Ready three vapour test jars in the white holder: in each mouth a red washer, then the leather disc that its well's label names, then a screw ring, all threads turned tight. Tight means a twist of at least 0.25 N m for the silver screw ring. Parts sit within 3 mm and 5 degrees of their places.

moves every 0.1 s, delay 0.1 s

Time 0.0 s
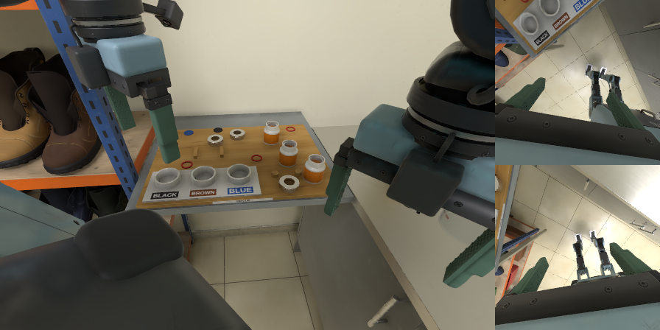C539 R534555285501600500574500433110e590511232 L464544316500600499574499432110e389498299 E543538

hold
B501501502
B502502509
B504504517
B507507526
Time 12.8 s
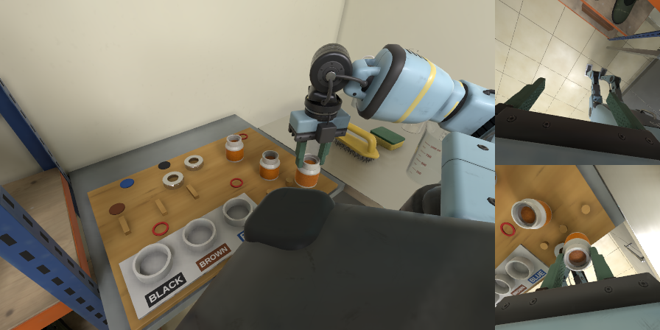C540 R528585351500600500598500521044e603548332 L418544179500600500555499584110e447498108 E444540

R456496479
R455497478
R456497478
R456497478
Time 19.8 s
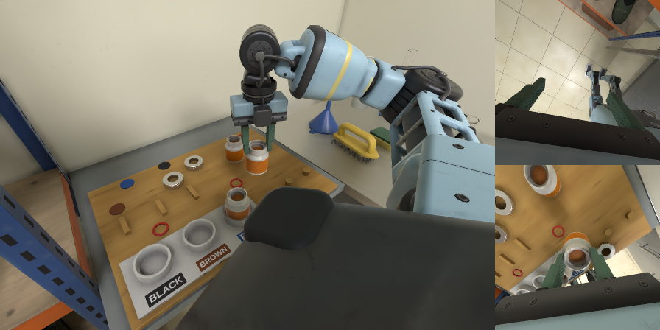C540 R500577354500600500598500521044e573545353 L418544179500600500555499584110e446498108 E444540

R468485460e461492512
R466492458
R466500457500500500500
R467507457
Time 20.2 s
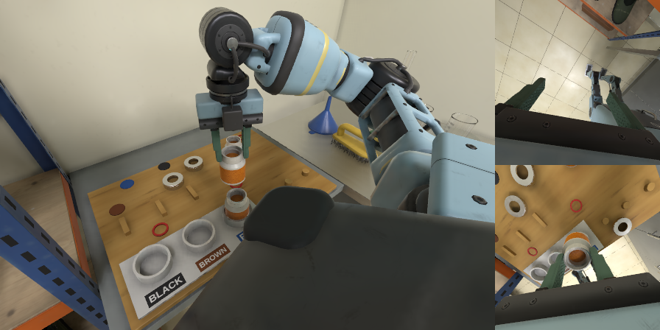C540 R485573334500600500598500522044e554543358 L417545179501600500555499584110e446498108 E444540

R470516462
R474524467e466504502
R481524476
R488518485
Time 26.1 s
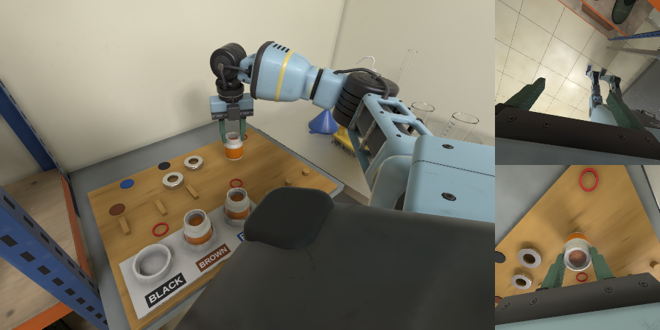C540 R486591388500600500598500521043e556548357 L417544179500600500555499584110e446498108 E444540

R481481454
R480483451
R479485450
R479484451
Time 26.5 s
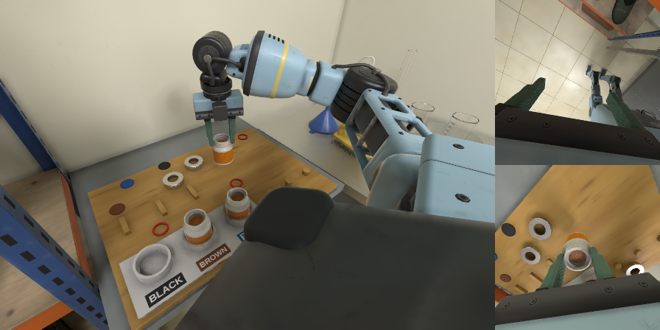C540 R478583368500600500598500522043e552547358 L417544179500600500555499584110e446498108 E444540

R480485450
R480485450e475492501
R480485451
R479485451e469487499
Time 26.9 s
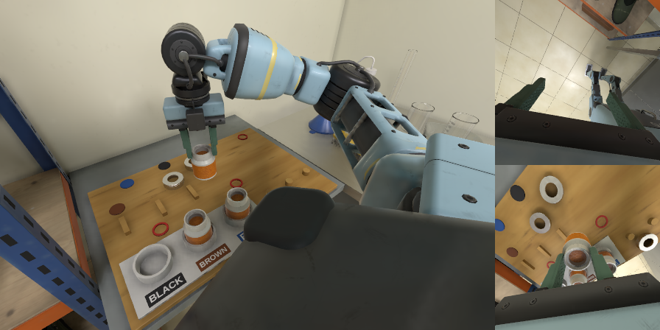C540 R470577347500600500598500521043e541544358 L417544179500600500555499584110e446498108 E444540

R479488450e467483497
R479490450e467485496
R480497450
R481506451500500500500
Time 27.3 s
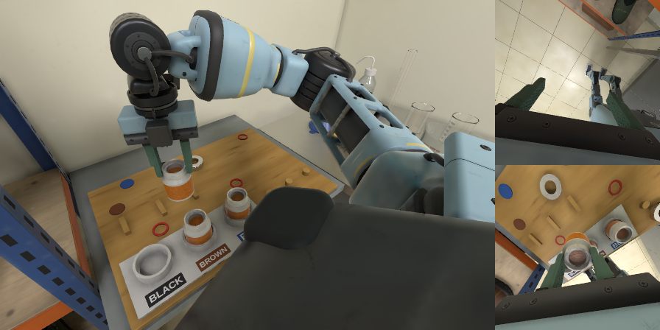C540 R461572322500600500598500521043e527538356 L418544179501600500555499584110e446498108 E444540

R482516454
R484524460
R488524470
R492517481
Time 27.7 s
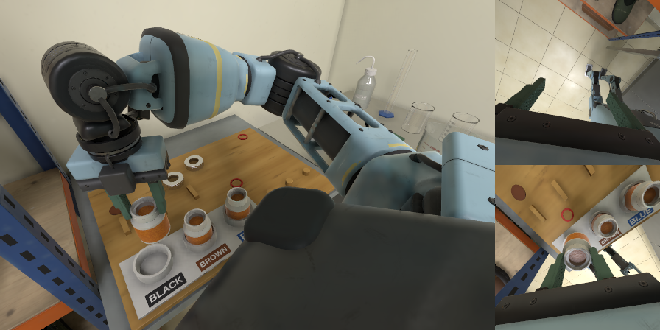C540 R454581305500600500598500522043e513541353 L418544179501600500555499584110e447498108 E444540

R496510490
R499503497
hold
hold
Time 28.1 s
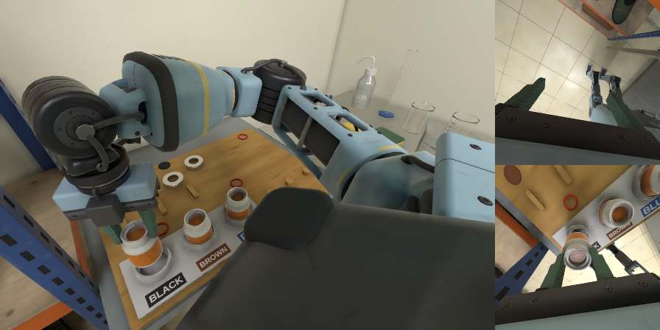C540 R453583302500600500598500522043e511542352 L418544179500600500555499584110e446498108 E444540

R501508500
R501517501
R501519501e504507502
R501516501e503504501
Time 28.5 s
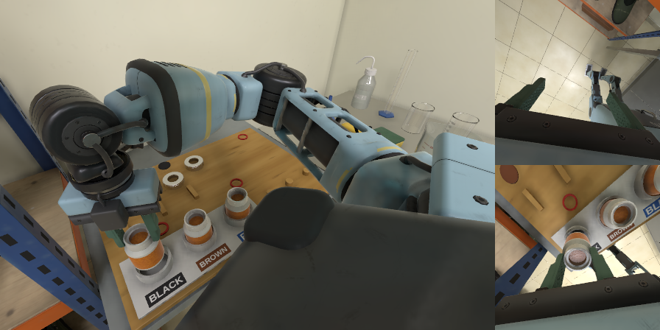C540 R453588302500600500598500522043e512545352 L418544179501600500555499584110e446498108 E444540

R501515500
R501514500
R500509500
R500504500500500500523
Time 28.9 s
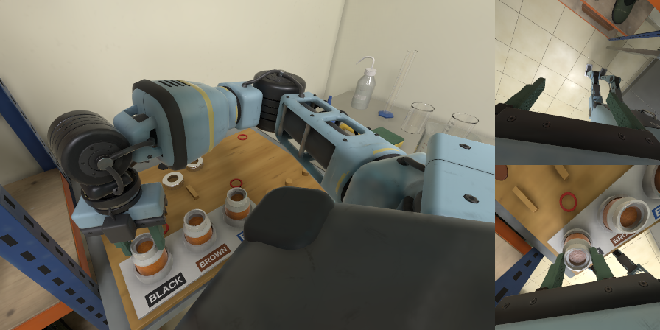C540 R453595302500600500598500522043e512547353 L417544179501600500555499584110e446498108 E444540

R500501500
hold
hold
hold
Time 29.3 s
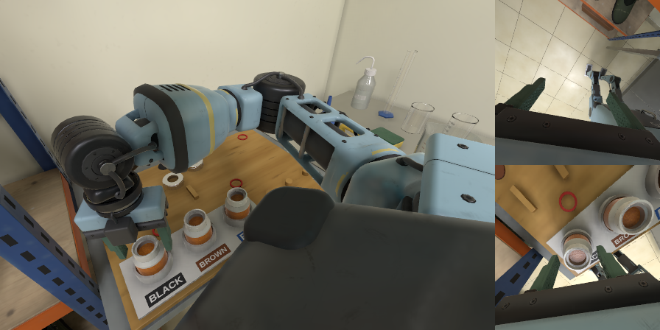C540 R453595302500600500598500522066e512548353 L417544179501600500555499584110e446498108 E444540

hold
R500488500
R501477503
R506476519
R513482537500501500484
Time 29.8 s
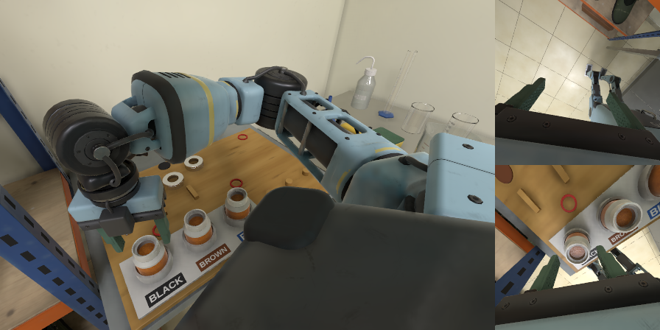C540 R454588306500600500598500522066e515544354 L417544179501600500555499584110e446498108 E444540

R517490548
R519497552
R519501553
R519503553e537500504
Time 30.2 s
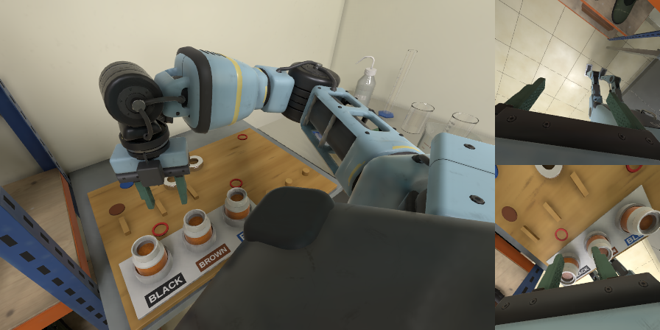C540 R462585327500600500598500521050e532545358 L417544179501600500555499584110e446498108 E444540

R519505553
R519507552500501500500
R519509553
R519509553
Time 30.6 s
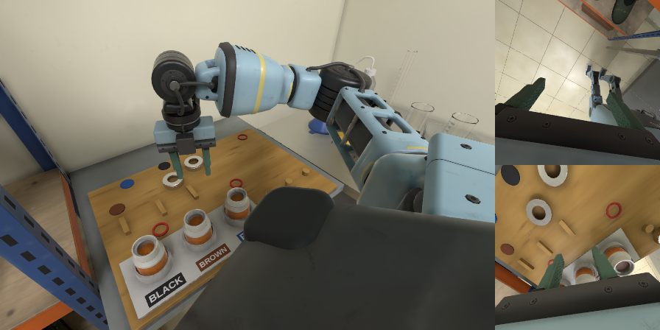C540 R469588351500600499598500520050e546546358 L417544179501600500555499584110e446498108 E444540

R518509551
R518510552
R519510552501501500500
R520510553
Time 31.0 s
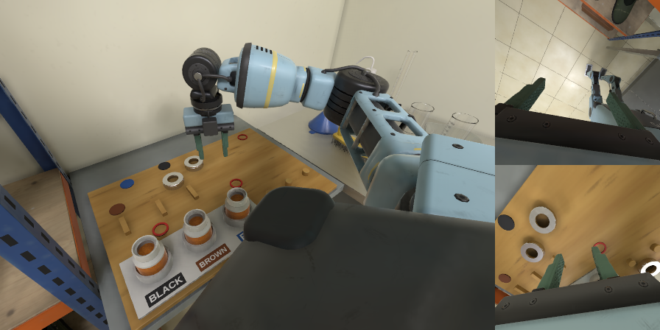C540 R477593374500600500598500519050e552548358 L417544179501600500555499584110e446498108 E444540

R518510552e502499500
R518510552e499498500
R519509552
R519509551
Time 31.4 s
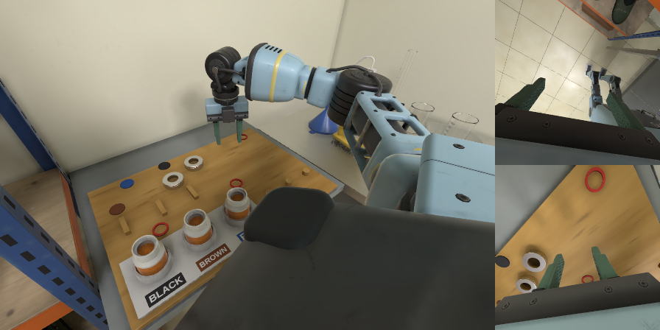C540 R485597396500600500598500519050e552548358 L417544179500600501555499584110e446498108 E444540

R518510550
R516509548
R512507538501501500500
R508505527
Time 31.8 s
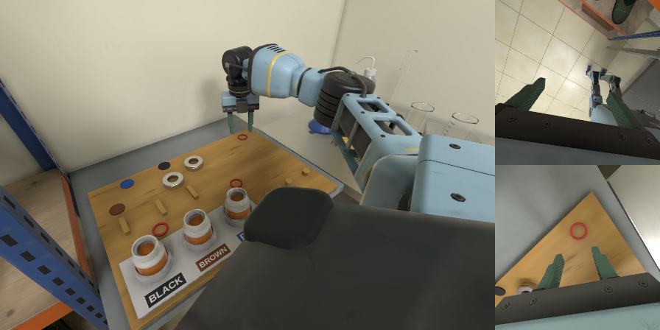C540 R492601416500600500598500518050e543549358 L417544179500600500555499584110e446498108 E444540

R503502514
hold
hold
hold
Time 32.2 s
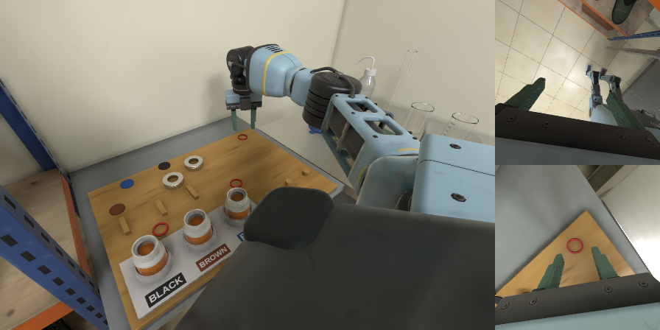C540 R493601420500600500598500518050e540549358 L417544179500600500555499584110e446498108 E444540

R498512501
R496524502
R497523501
R498514500
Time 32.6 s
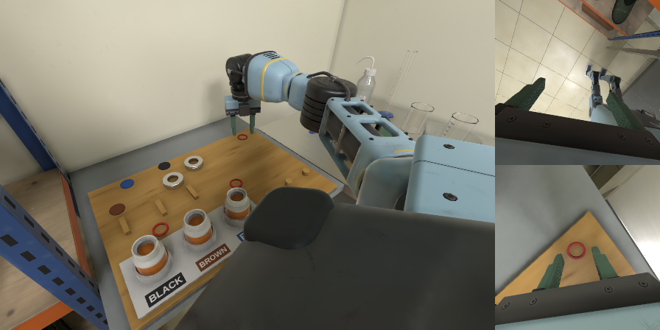C540 R492609420500600500598500518050e538552358 L417544179501600500555499584110e446498108 E444540

R500507500
R500503500
R500501500
R500501500500500500481
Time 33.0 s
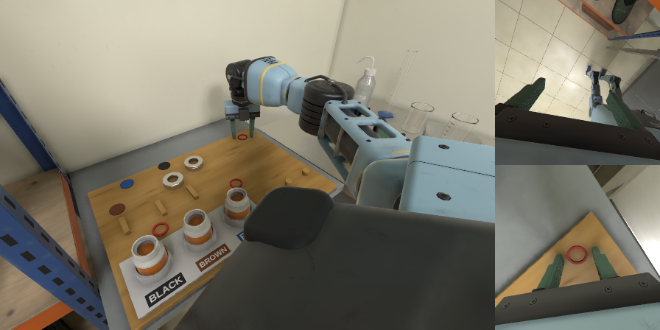C540 R492610420500600500598500518050e538553358 L417544179500600500555499584110e446498108 E444540

R500500500
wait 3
R500500500500500500496
hold
hold
R500490497
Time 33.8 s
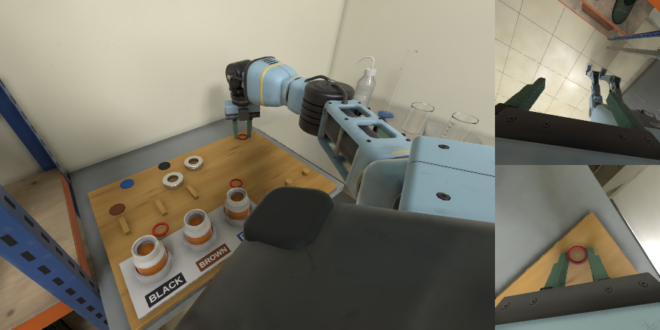C540 R492610420500600500598500518035e538553358 L417544179501600500555499584110e446498108 E444540

R500480492
R499478481
R500482468
R500485458
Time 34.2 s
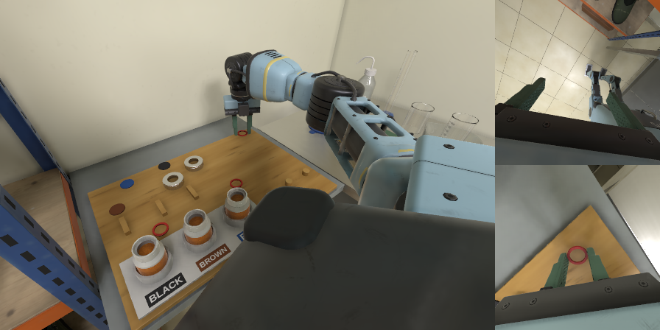C540 R492603414500600501598500518035e548550358 L417544179501600500555499584110e446498108 E444540

R500486451
R499486447
R499486445
R499486445
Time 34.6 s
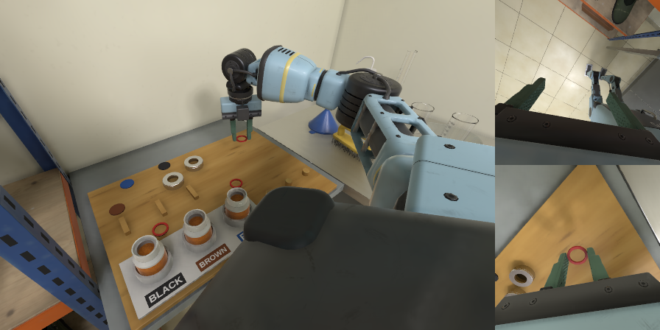C540 R492597393500600501598500518035e562549356 L417544179501600500555499584110e446498108 E444540

R499486445
R499486445
R499486445
R498486445e505494499
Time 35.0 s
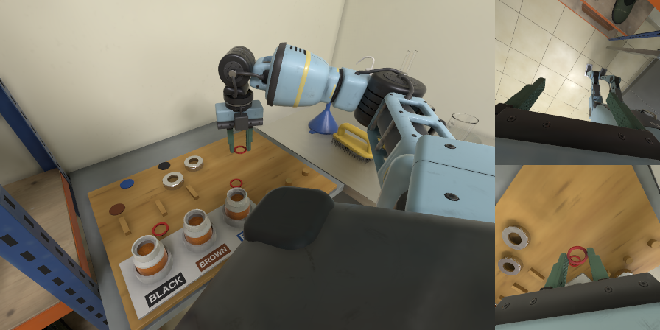C540 R492591370500600501598500518035e568547354 L417544179501600500555499584110e446498108 E444540

R498487446e500493500
R499488446
R499490447
R499493454
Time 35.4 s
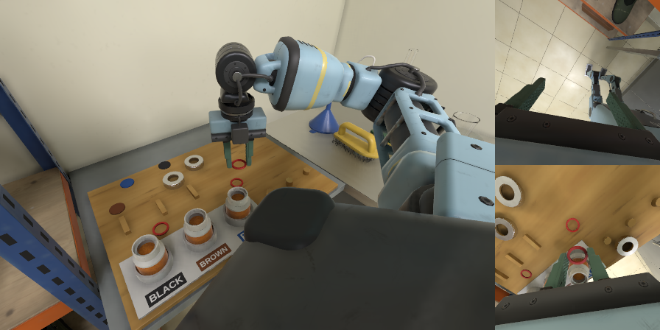C540 R493585346500600501598500518035e568545354 L418544179501600500555499584110e447498108 E444540

R499496465
R499498478
R499499491
hold
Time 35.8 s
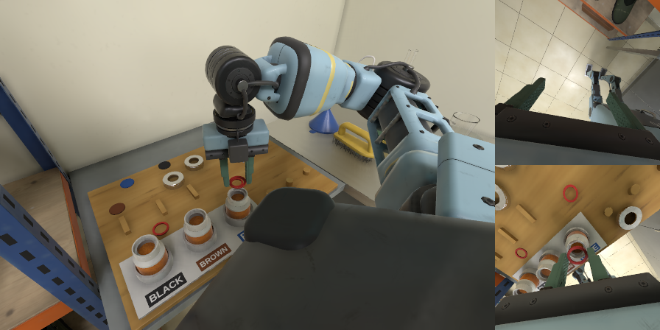C540 R493583333500600501598500518035e565544355 L418544179500600500555499584110e447498108 E444540

hold
R500510500
R500520500
R500519500
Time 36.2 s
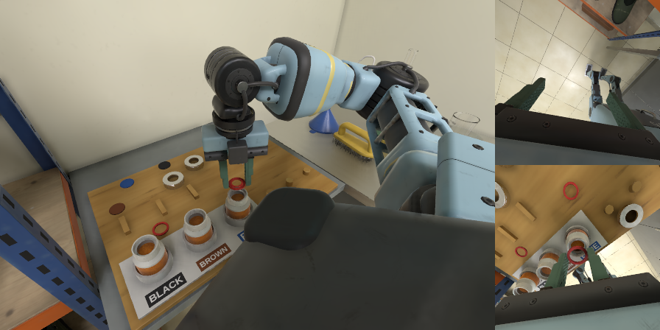C540 R493586333500600500598500518035e566545355 L418544179500600500555499584110e447498108 E444540

R500511500
R500506500
R500503500499500500515
hold
